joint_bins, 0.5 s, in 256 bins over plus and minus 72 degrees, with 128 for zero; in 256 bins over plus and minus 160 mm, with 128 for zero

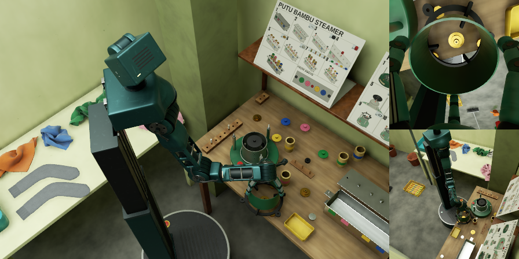R joints 22 11 93 41 -103 96, 437 -70 149, 0 0 -100, -31 -95 0, 147, tips 0 -82 154, 70 40 154, -72 41 153. Torso joints 845. Base. Camera 111 -838 1648, 5 61 -79, 97 -22 -11

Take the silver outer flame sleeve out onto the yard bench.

107 125 147 122 139 165 254 128 126 127 130 129 127 127 128 127 128 128 128 128
